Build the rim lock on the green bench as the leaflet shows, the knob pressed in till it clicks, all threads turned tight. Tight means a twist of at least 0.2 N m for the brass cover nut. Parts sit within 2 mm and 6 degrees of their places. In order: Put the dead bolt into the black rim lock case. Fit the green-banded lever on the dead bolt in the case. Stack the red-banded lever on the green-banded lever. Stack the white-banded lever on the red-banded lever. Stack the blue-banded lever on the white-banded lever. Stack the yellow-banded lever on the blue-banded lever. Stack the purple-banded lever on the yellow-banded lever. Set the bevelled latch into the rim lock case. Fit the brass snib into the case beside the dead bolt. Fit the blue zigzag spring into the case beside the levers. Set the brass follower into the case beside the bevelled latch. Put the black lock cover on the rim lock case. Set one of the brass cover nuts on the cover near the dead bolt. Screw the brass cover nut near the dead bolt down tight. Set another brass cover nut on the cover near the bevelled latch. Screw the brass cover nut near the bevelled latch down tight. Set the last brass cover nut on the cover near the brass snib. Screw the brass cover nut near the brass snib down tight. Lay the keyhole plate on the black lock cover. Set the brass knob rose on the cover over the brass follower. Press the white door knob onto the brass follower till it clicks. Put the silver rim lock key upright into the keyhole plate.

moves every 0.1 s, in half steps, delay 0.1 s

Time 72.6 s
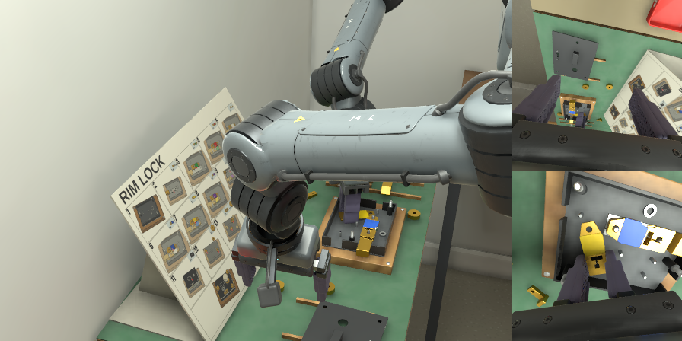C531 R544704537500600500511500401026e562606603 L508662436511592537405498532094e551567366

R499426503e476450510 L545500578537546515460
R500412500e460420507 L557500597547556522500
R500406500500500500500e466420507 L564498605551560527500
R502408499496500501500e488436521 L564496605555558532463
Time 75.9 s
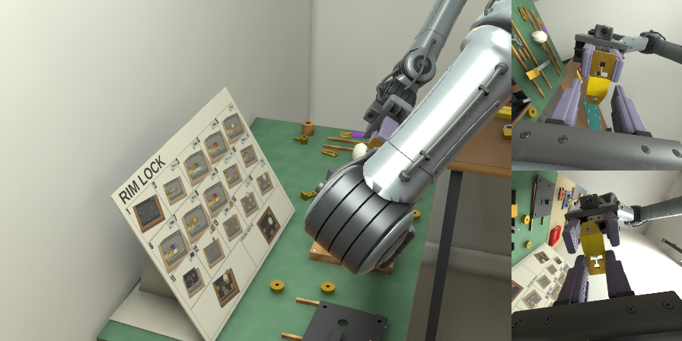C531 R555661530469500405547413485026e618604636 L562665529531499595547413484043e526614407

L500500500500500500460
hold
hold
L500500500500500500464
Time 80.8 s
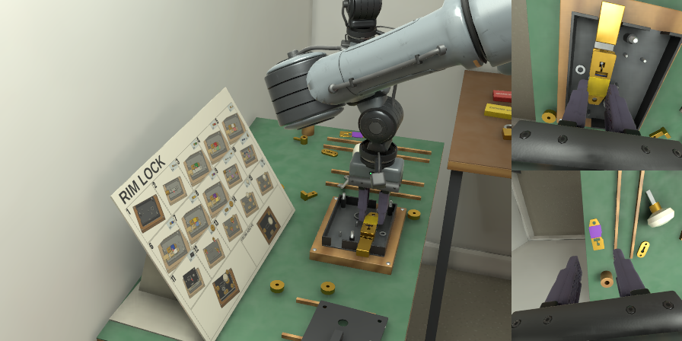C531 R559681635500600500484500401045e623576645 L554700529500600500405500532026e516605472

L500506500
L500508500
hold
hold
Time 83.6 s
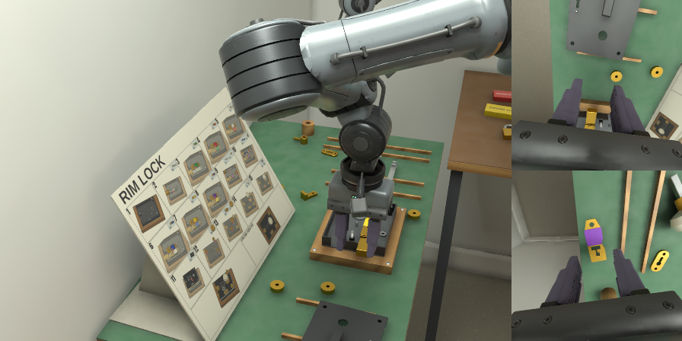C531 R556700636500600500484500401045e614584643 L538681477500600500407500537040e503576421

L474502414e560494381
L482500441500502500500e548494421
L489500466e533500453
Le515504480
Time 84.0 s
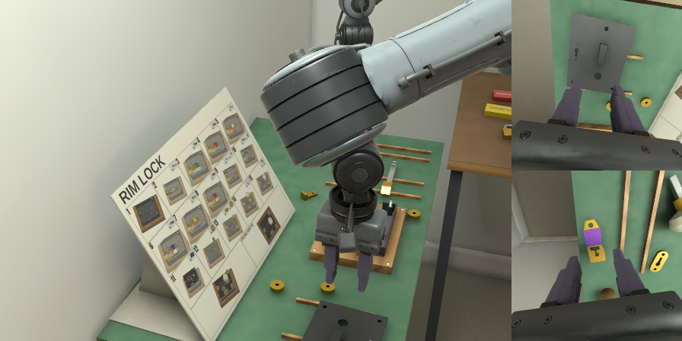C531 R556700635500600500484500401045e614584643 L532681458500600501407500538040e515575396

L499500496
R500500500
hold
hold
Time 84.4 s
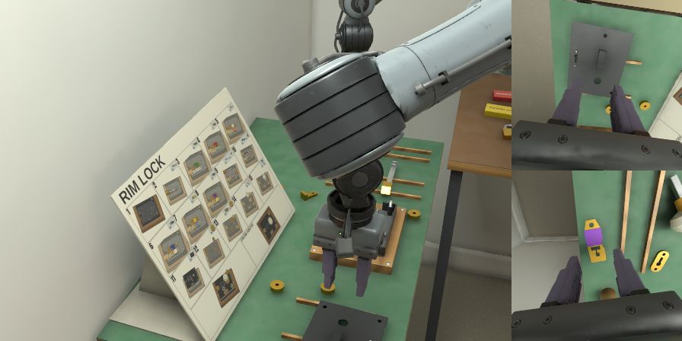C531 R556700636500600500484500401045e614584643 L532681456500600500408500538040e518575393

R500516500500500500496
R500532500
R500538500
R500534500500498500500
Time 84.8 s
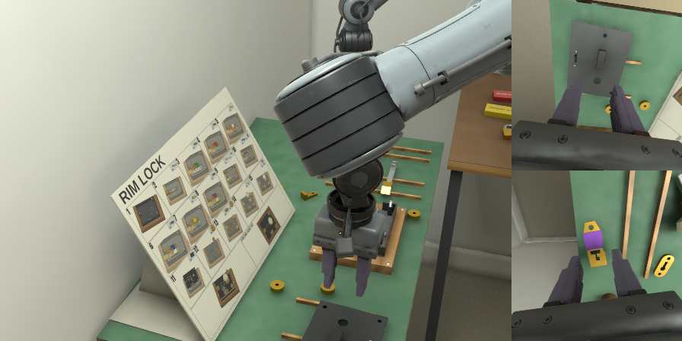C531 R556705636500600500484500401041e613586642 L532681456500600500408500538040e517575393

R500530500
R500524500
hold
R500504500
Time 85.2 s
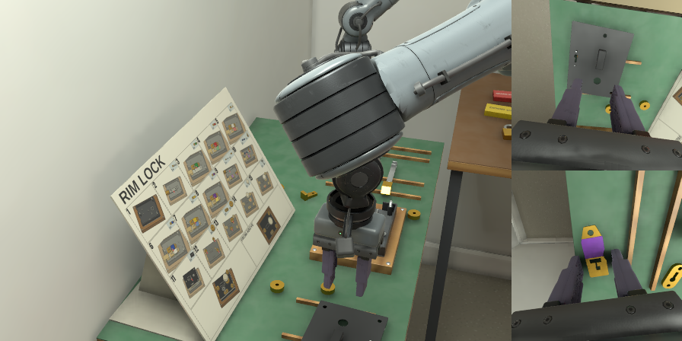C531 R556711636500600500485500401041e610590641 L532681456500600500408500538040e517575393

hold
R500502500500500500460
hold
hold
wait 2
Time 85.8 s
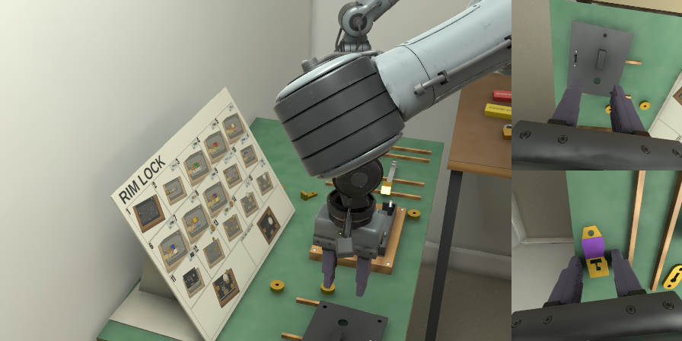C531 R556711636500600500485500401040e610590641 L532681456500600500408500538040e517575393

L500500500
hold
hold
R499476498
R501448496
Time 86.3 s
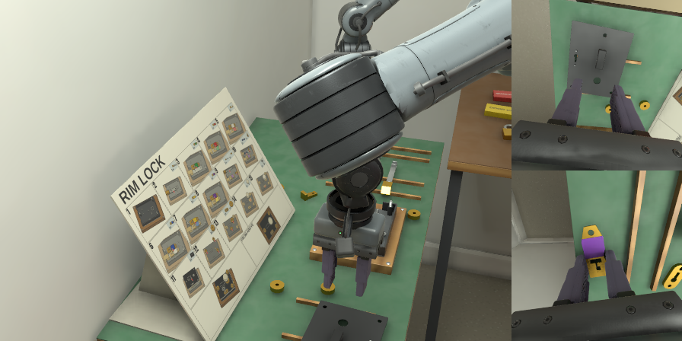C531 R556711636500600500485500401026e610590641 L532681456500600500408500538040e517575393

R499426490500496500500
R498420473500490500500
R496440436499478498500e502474506
R497468402499466498500e481492500
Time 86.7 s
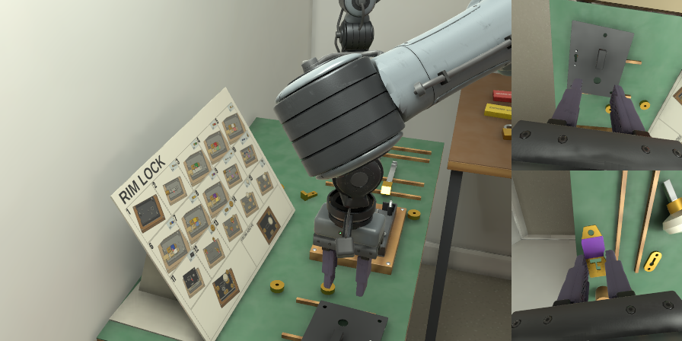C531 R556696633499600500488500401026e616583643 L532681457500600500408500538040e517575393

R496488386500460500500e468510494
R494498382500458500500e456518489
R495500382500458500500
R494500382500458500500
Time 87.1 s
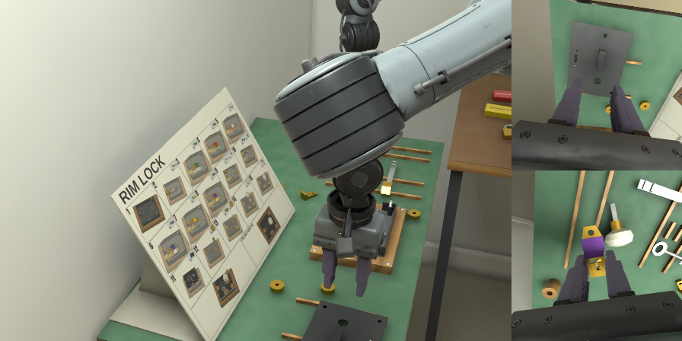C531 R555692609500600500517500402026e609584642 L532681456500600500408500538040e517575393

R496500381499458498500
R494500382499458498500
R494500382498460501500e418530456
R494500382498460501500e413528447
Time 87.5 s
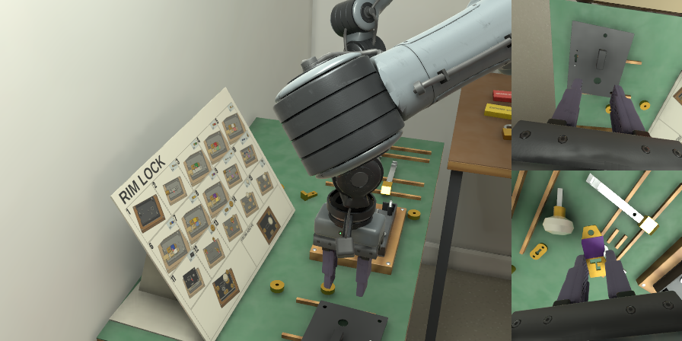C531 R554692583500600500548500412026e594591636 L532681456500600500408500538040e517575393

R495500384500458500500e411530435
R494500382500458500500e403518423
R496500381500458500500e396504410
R495500384500458500500e397492399
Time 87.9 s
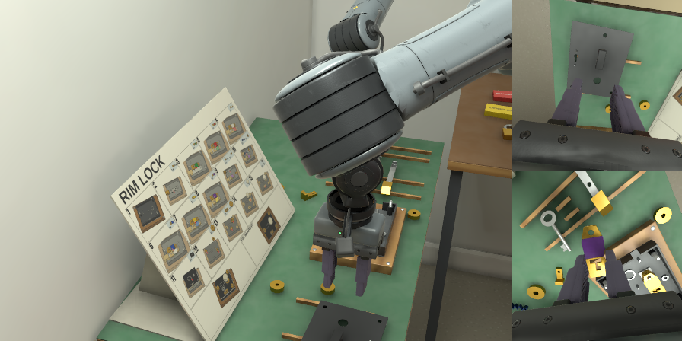C531 R553692556500600500573500432026e574597622 L532681456500600500408500538040e517575393

R495500384499460498500e410492393
R494502388500462500500e421486389
R496512411500468500500e446492406
R499522439500478500500e474510435
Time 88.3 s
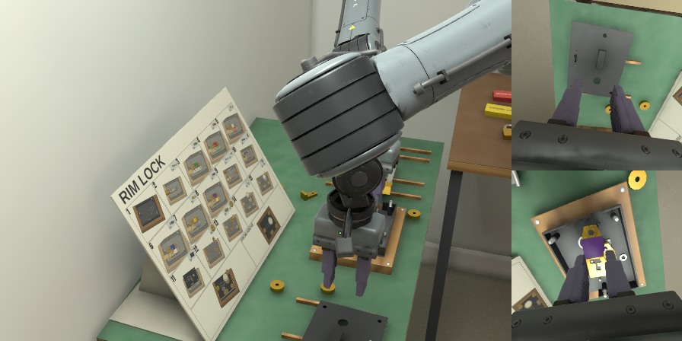C531 R552692530500600500591500458026e553595598 L532681456500600500408500538040e517575393

R501530470498488501500e494518468
R501532491e503518491
R500520500e506512498
hold
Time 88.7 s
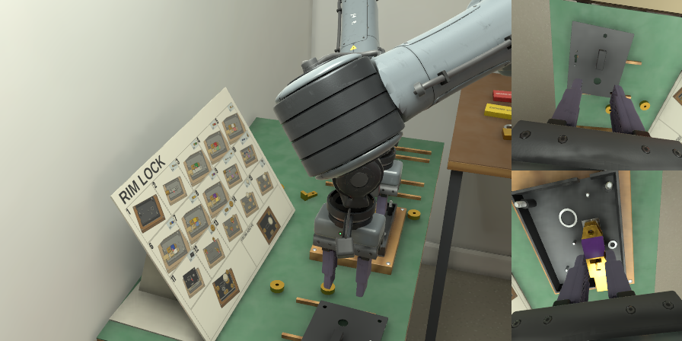C531 R552698522500600500595500469026e550598589 L532681456500600500408500538040e517575393

hold
hold
hold
R500502500
R500506500
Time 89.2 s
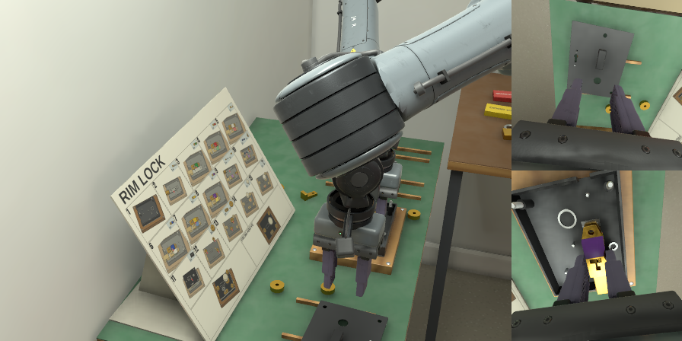C531 R552699522500600500595500469026e550598589 L532681456500600500408500538040e517575393

R500506500
R500506500
hold
R500504500
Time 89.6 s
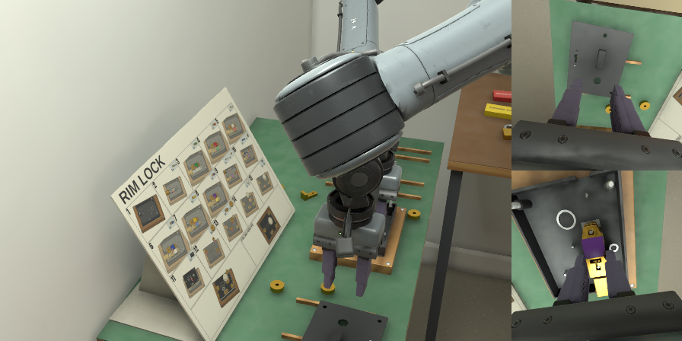C531 R552701522500600500595500468026e551599589 L532681456500600500408500538040e517575393

R500504500
R500504500
hold
hold
R500502500500500500510
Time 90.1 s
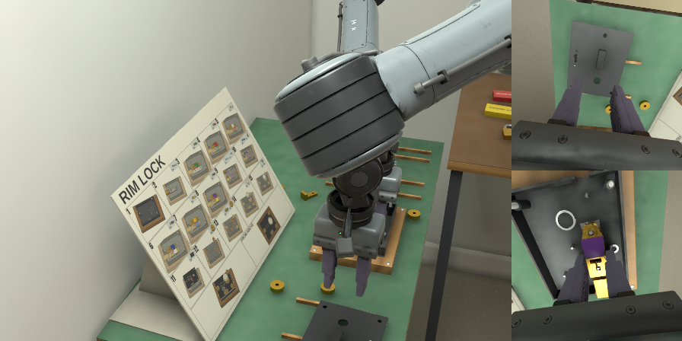C531 R552701522500600500595500468026e551599589 L532681456500600500408500538040e517575393

R500502500500500500505
hold
hold
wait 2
R500486500
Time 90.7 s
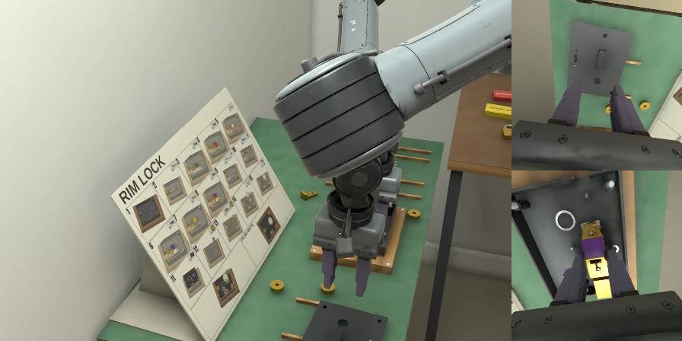C531 R552701522500600500595500468031e551599588 L532681456500600500408500538040e517575393

R500464500
R506456519
R517462551
R529474581
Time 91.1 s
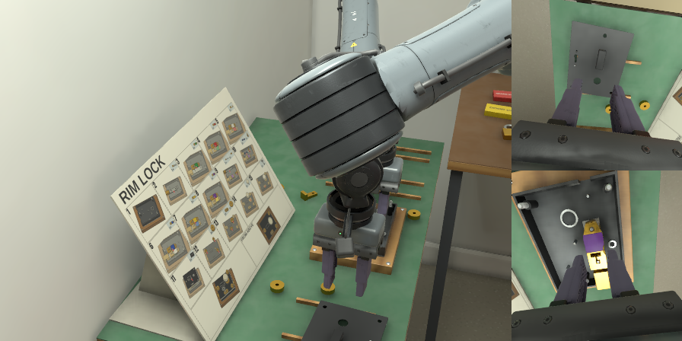C531 R552695523500600500595500469031e550596591 L532681456500600500408500538040e517575393

R537490597e542474589
R538500603
R537500604
R537500604
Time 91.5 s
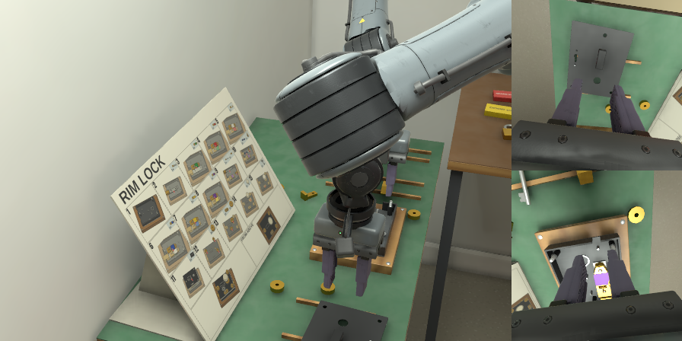C531 R560692544500600500595500468031e560591611 L532681456500600501408500538040e517575393

R539500605
R537506597e588472574
R531514587e584480556
R521524563e574502539
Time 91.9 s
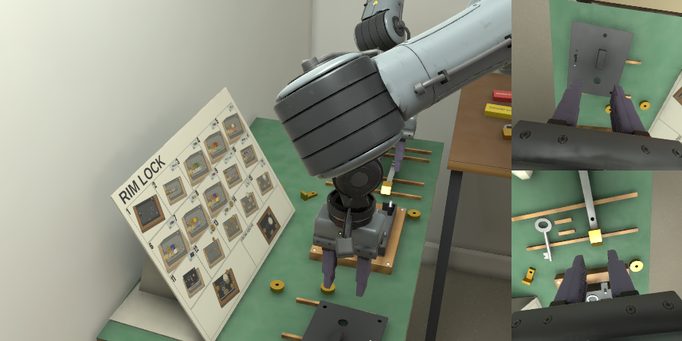C531 R568692567500600500595500468031e579585631 L532681457500600501408500538040e517575393

R511532528e542522513
R504526505e512520498
Re503510497
R498502501
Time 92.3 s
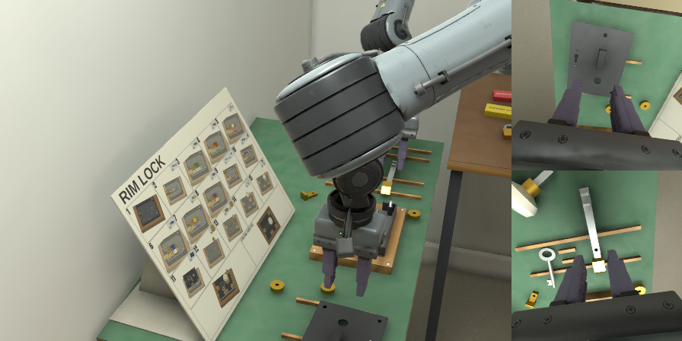C531 R571698575500600500595500468031e589587636 L532681456500600500408500538040e517575393

hold
hold
R500514500502502499495
R500530500
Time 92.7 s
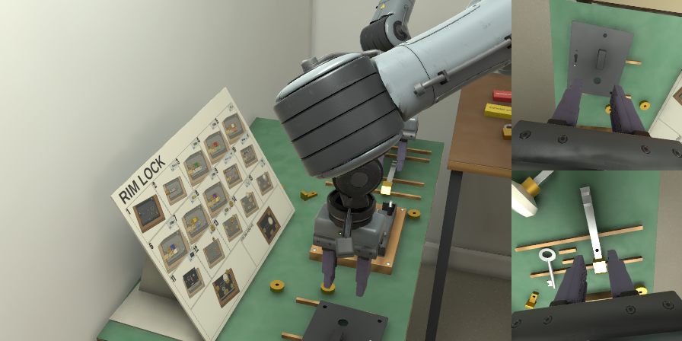C531 R571698575500600500595500468031e590587636 L532681456500600500408500538040e517575393

R502536499500500500500
R502534499
R500530500
R500524500
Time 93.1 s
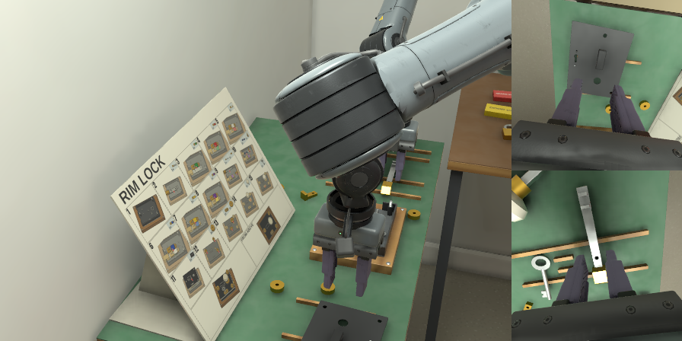C531 R571705575500600500595500468026e589592634 L532681456500600500408500538040e517575393

R500512500
hold
hold
R500500500500500500474
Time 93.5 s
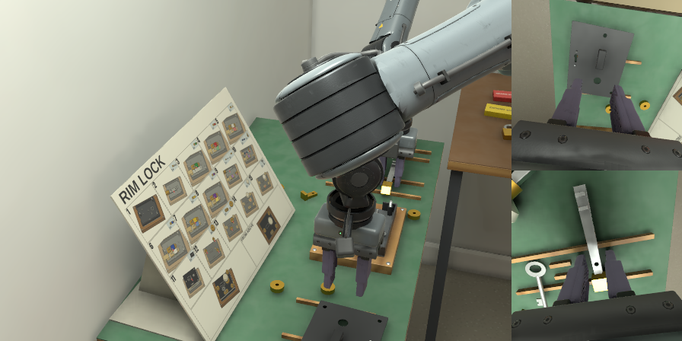C531 R571709575500600500595500468026e589593633 L532681456500600500408500538040e517575393

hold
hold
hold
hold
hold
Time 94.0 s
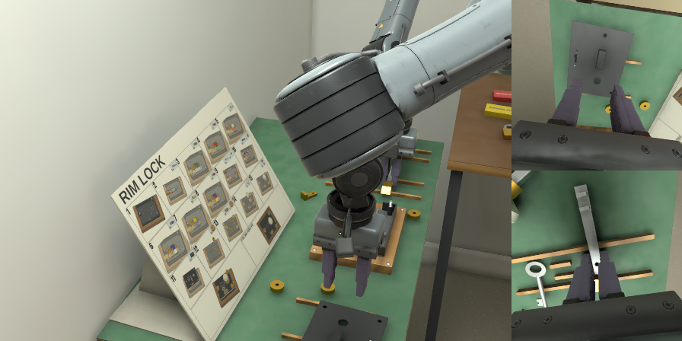C531 R571709575500600500595500468011e589593633 L532681456500600500408500538040e517575393

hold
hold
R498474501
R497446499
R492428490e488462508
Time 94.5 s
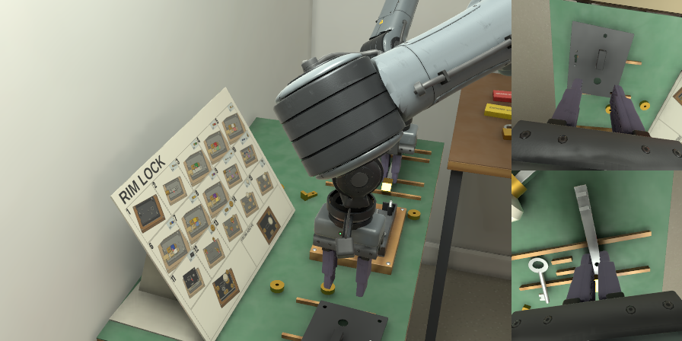C531 R571705575500600500595500468011e589592634 L532681456500600500408500538040e517575393

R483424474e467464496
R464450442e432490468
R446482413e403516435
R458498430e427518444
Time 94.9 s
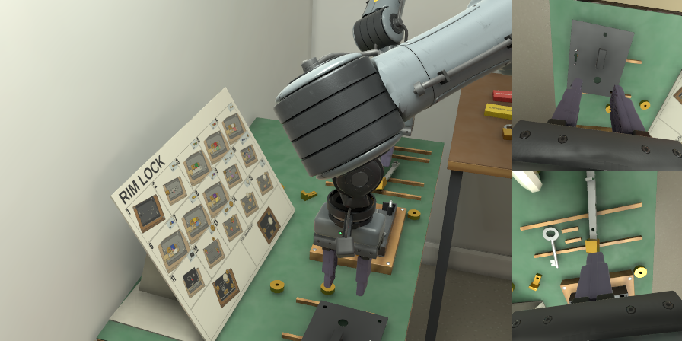C531 R565692566500600500595500468000e582586632 L532681457500600500408500538040e517575393

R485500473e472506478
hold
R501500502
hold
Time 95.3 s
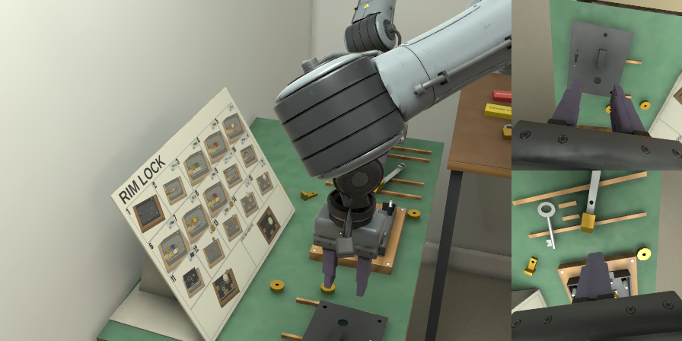C531 R562692560500600500595500468000e572589624 L532681457500600500408500538040e517575393

hold
hold
R511500526500516500530
R521502552500534500500
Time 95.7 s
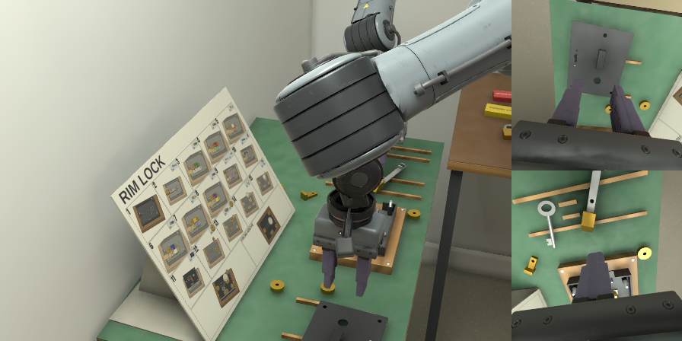C531 R561692560500600500594500466000e572589624 L532681456500600500408500538040e517575393

R535508575500548500500
R537516578498552501500
R523526551498534501500
R508532518500512500500
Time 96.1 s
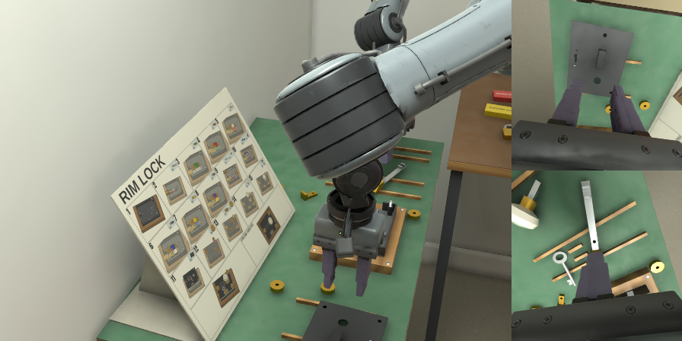C531 R568694576500600500577500436000e589587635 L532681457500600501408500538040e517575393

R497522499e492506494
hold
hold
R502500499
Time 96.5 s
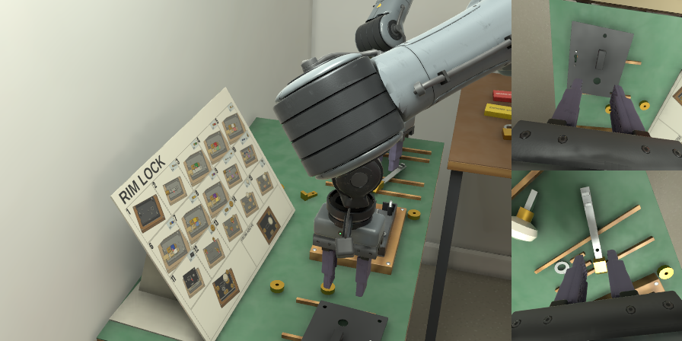C531 R568698576500600500576500435030e591588636 L532681456500600500408500538040e517575393

hold
hold
hold
R500516500500500500496
R500532500
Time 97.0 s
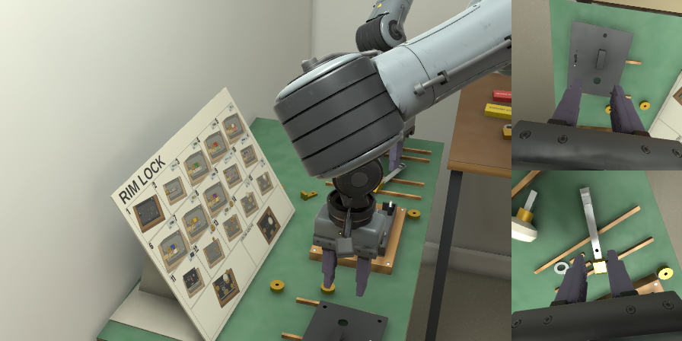C531 R568698576500600500576500435030e591588636 L532681456500600500408500538040e517575393

R500536500
R500532500
R498528501
R500524500
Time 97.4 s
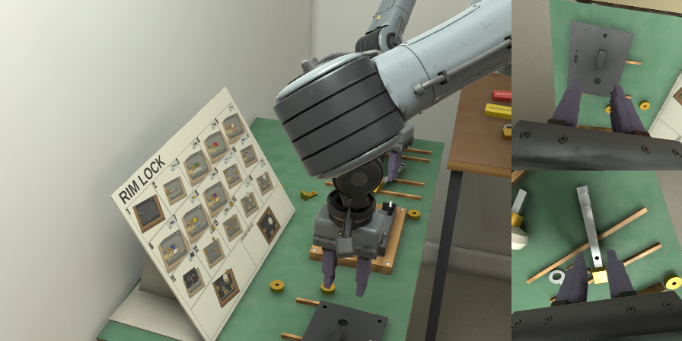C531 R568705576500600500576500435026e590592634 L532681456500600500408500538040e517575393

R500512500
hold
R500500500
R500500500500500500474
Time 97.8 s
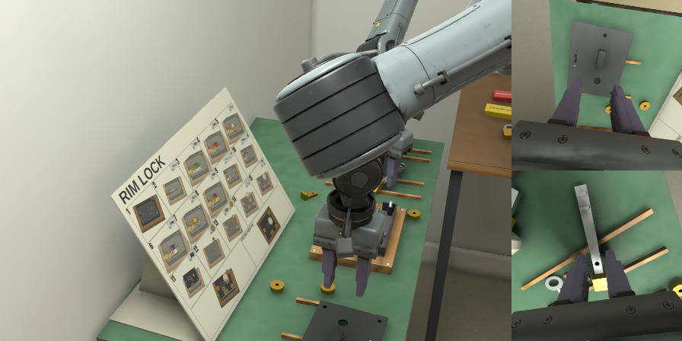C531 R568709576500600500576500435026e590594633 L532681456500600500408500538040e517575393

hold
hold
hold
hold
hold
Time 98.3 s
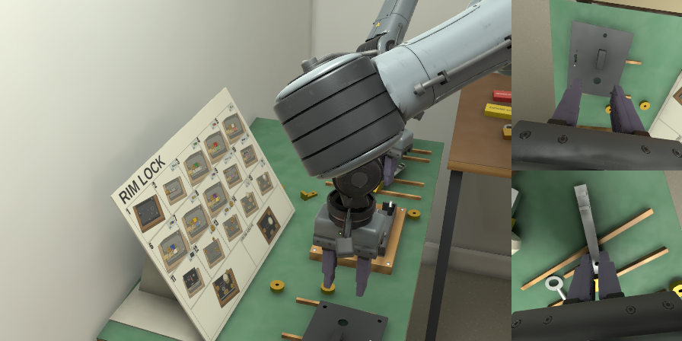C531 R568709576500600500576500435011e590594633 L532681456500600500408500538040e517575393

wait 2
R500474500
R499448498
R493428492500498500500e490464508
R485422475500494500500e470464497
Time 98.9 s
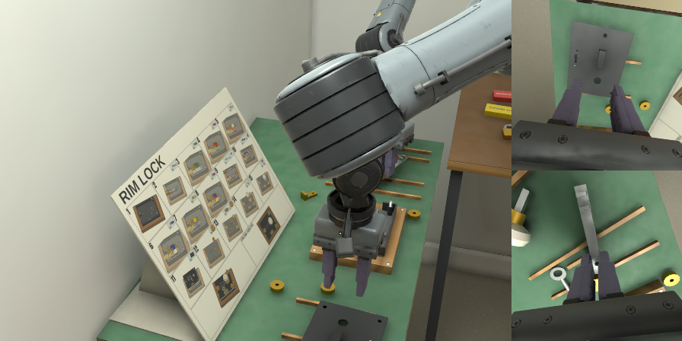C531 R568701576500600500576500435011e591591635 L532681456500600500408500538040e517575393

R466448442500488500500
R450480411499482498500
R442496395502480499500
R441498393500478500500e400518407
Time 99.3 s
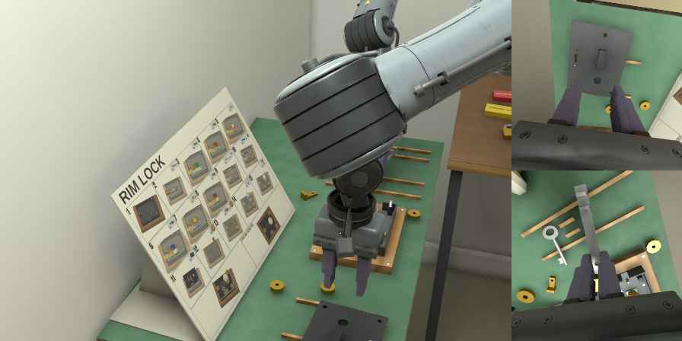C531 R560692561500600500582500443011e578589628 L532681456500600500408500538040e517575393

R443500397500478500500e412512405
R441500397500478500500e426514402
R443500397498480501500e436510403
R444500403498480501500
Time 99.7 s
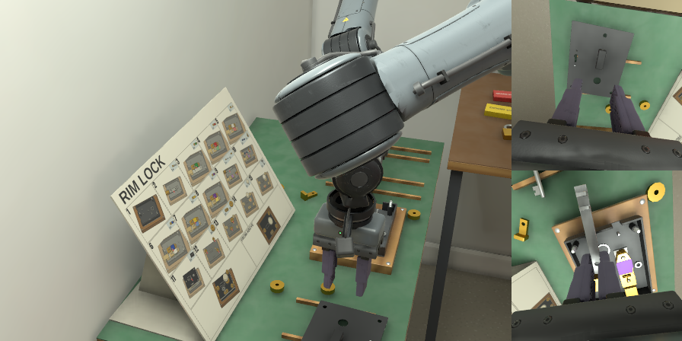C531 R547692538501600500591500458011e558593607 L532681456500600500408500538040e517575393

R455510422500484500500
R469522445500490500500
R485530473498494501500
R496530495
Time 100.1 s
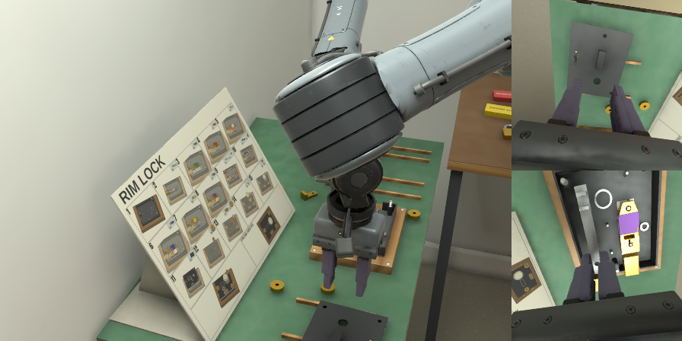C531 R538695522501600500595499468011e549595589 L532681456500600500408500538040e517575393

R501520502
hold
hold
hold
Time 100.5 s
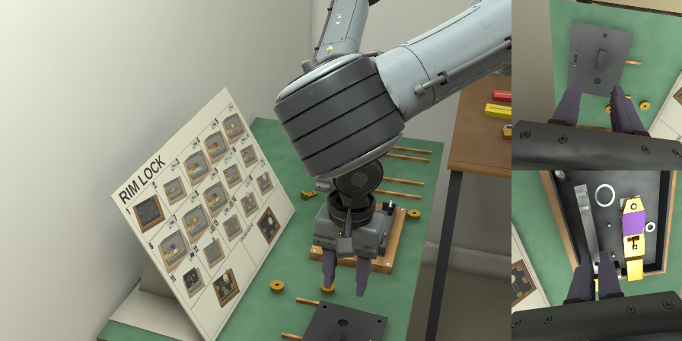C531 R538699522500600499595499468011e550598588 L532681456500600500408500538040e517575393

hold
R500502500
R500506500
R500506500
R500504500
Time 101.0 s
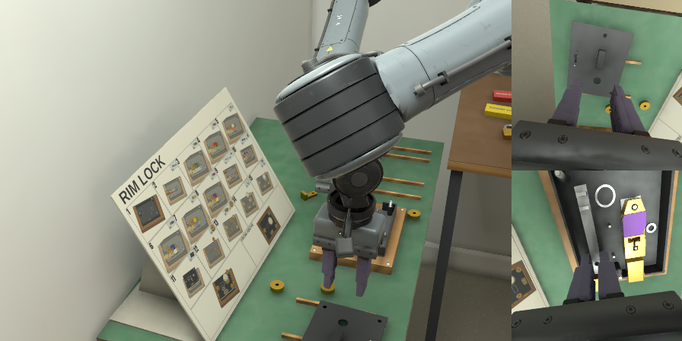C531 R538700522501600499595499468011e550598588 L532681456500600500408500538040e517575393

R500504500
R500504500
R500506500
R500508500
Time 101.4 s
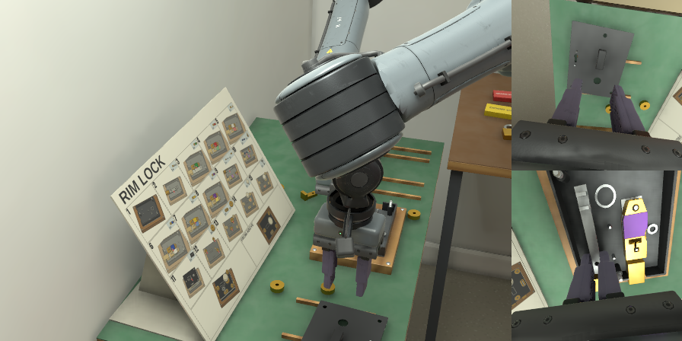C531 R538701522500600499595499468011e550599587 L532681456500600500408500538040e517575393

R500508500
R500508500
R500510500
R500510500
